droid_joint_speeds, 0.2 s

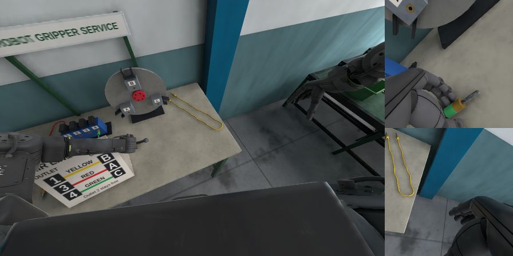R joints 18 127 -26 126 -68 47 -149, 360 -389 381, -28 15 -95, 94 -15 -30, 81, tips 13 -10 103, 18 89 104, 3 90 105, -11 90 102, -24 88 86. L joints 68 46 -123 95 20 -60 119, 475 288 13, -3 6 -100, -89 -47 0, 27, tips 13 -19 104, 20 -59 106, 6 -59 105, -8 -34 56, -18 -33 50. Torso joints 865. Base. Camera 122 -9 701, 53 -6 -85, -12 -99 0

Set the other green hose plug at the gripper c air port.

[0.00, 0.00, 0.00, 0.00, 0.00, 0.00, 0.00, 0.00, 0.000, 0.000, 0.000, 0.000, 0.000, 0.000, 0.000, 0.000, 0.000, 0.000, 0.000, 0.000, 0.000, 0.000, 0.000, 0.00, 0.00, 0.00, 0.00, 0.00, 0.00, 0.00, 0.74, 0.000, -0.027, 0.000, 0.000, 0.033, -0.001, 0.001, 0.027, -0.003, 0.000, 0.000, 0.000, 0.000, 0.000, 0.000, 0.000, 0.000, 0.000, 0.00]
